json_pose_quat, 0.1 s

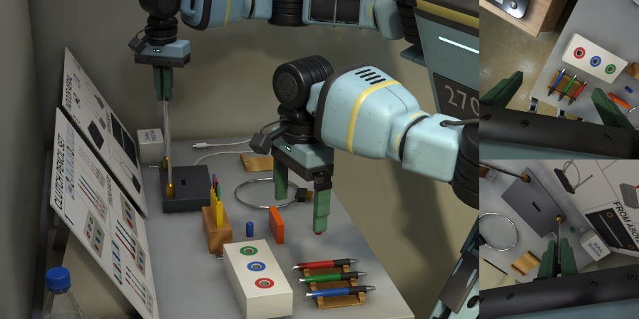R 482 -566 213, -1 0 -100, 71 -70 -1, 7. L 485 19 211, 0 0 -100, 0 -100 0, 110. Base. Camera 1068 978 795, -41 -82 -41, -90 45 0
{"right": {"position": [0.482, -0.566, 0.213], "rotation": [0.002, -0.923, -0.384, 0.004], "gripper": 0.007}, "left": {"position": [0.485, 0.019, 0.211], "rotation": [0.000, -1.000, 0.000, 0.000], "gripper": 0.110}, "base": [0.000, 0.000, 0.000]}

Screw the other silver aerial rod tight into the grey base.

{"right": {"position": [0.482, -0.566, 0.212], "rotation": [-0.001, -0.989, -0.145, 0.008], "gripper": 0.005}}
